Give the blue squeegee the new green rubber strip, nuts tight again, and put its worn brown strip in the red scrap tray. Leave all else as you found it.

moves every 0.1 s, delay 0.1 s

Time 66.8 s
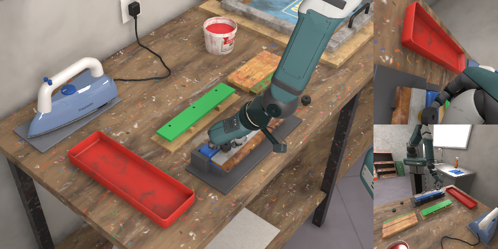C543 R523719470505590543401508494016t516524624i516567625m507544568e575584439

R500498506472542506500m500500504
R501499505475543509500i499502500m500500505
R502499505478543512500
R504500504480542515500
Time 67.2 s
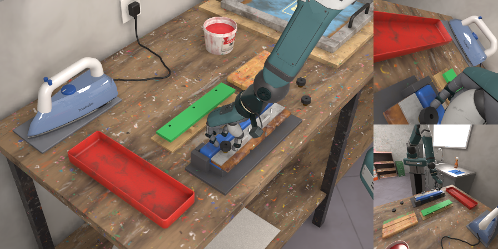C543 R523718471510600501411508545020t516523624i516570625m507544571e578584442

R505501503482542519500m500500502
R506502502483540522500t499504500i500494500
R506502501487532521500
R505501501491523518500i500494500
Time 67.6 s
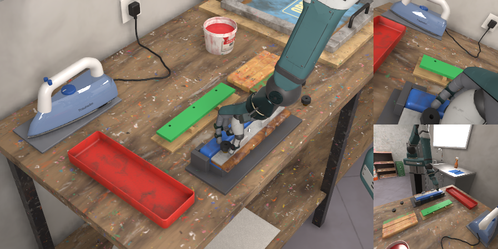C543 R523719471477594477448508585018t516524624i515570626m507544574e578584444

R503501501496512511500t500499500i500496500
R501501501499503503500t501503500i501495499m499500499
R499500500503493494500t501508498i501492497m500500497
R497498500506485487500t501513497i502490497
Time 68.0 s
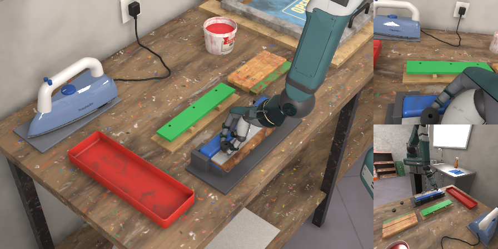C543 R524719471457587476466509593015t515524624i515564626m506544574e578587446

R495498499510474481500i501491497m500500497
R495498499514465478500t500512497i501490497m500500497
R495498498517460479500m500500497
R496499497519459482500m500500497
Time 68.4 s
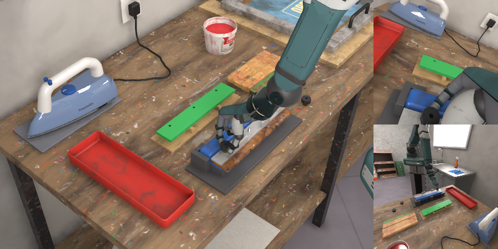C543 R523719471487597480438508578012t516527624i515564625m506544570e578584444

R497499495520458486500m500500497
R498500495522458489500
R500501494525458492500i502489497m500500497
R502501494527460495500
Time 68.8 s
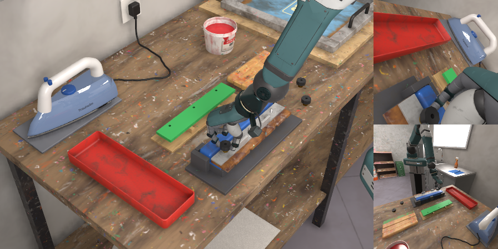C543 R523718471512599510406508533011t516527624i515564625m507544567e577584441

R502501495524468498500t500510498m500500497
R502502496519477500500t500507499i501492498
R502502498513486501500t500502499i500497499m500500501
Rt500499500i500501500
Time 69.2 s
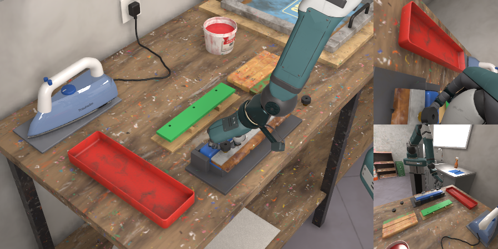C543 R523719470502588548401509488012t516527624i516564625m507544563e575585439

R501500501496507505500t500497500i500503500
R500499503486520508500t500497500
R500499505475532509500
R499498506469540508500t500500499i500503500m500500501
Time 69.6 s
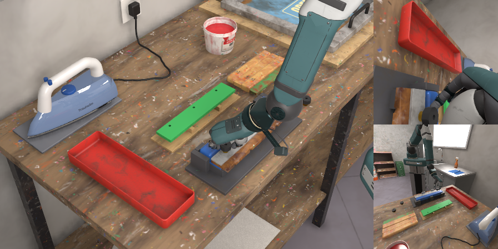C543 R523719470501590543400502497016t516525624i515567625m507544565e575585439

R500498506469542509500t499500500m500499505
R502499505475538510500t500503501i500496500m499499509
R502500503485524508500t500503501i500496500
Rt500504500i500496500
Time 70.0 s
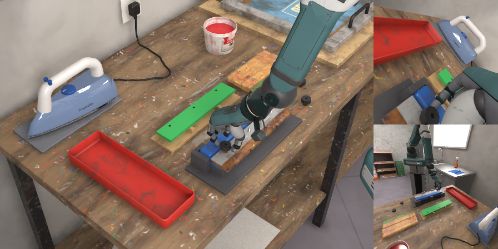C543 R523719471501600501414500550016t515525624i515568625m506543570e577584442

Rt500502500i500499500m500501501
R500500501500500500500t500506499i500495499m500501499
Rt501511497i501490497m500500497
Rt501512497i502489497m500500497
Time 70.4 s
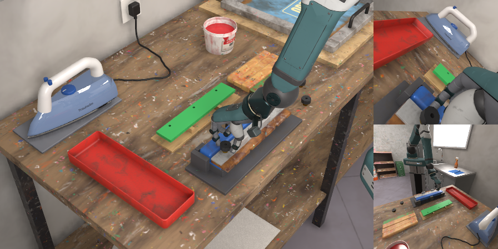C543 R523719471497600496418500558014t515526625i515566626m506544574e578584443

R500498500502496499500t501513497i502489497m500500497
R500495499504494498500m500500497
R500493499503495498500i501489497m500500497
R500493499m500500497
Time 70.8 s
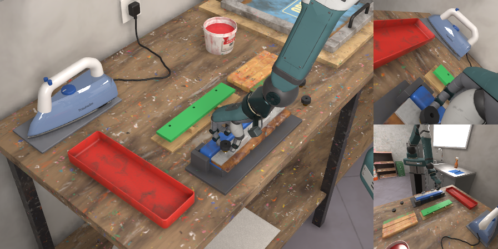C543 R523718471499600499416500554012t515527624i516565625m506544570e578583442

R500495500
Rm500500497
hold
R500500500m500500497
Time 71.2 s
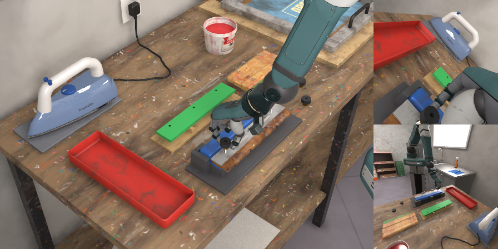C543 R523716471500600500415500553012t516527624i516565625m506544566e579582441

R501498501
R503491504500501500500
R508484511500503500500m500501499
R516485524500506500500
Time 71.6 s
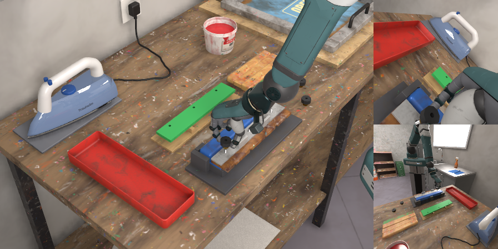C543 R524715471500600500415500553012t516527624i516565625m506544564e580581441

R525491536500510500500
R532497547500512500500
R536500553500514500500
R539500556500514500500
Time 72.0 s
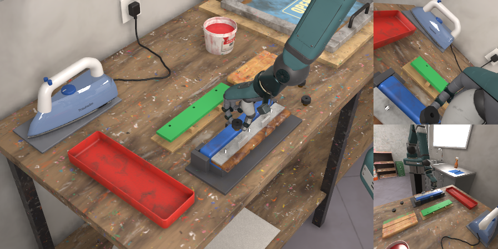C543 R532710485500600500422500563012t516527624i516565625m506545563e587578446

R540500557500514500500
R540500557500514500500
R540500558500514500500
R541500558501513500500
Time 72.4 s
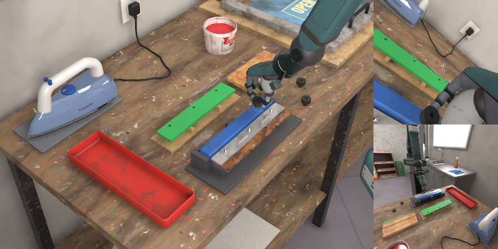C543 R547711507500600499437500578012t516527624i516565625m506545563e594580456

R541500557501513500500
R541502557500512500500
R539509554500511499500
R531525543501508500500
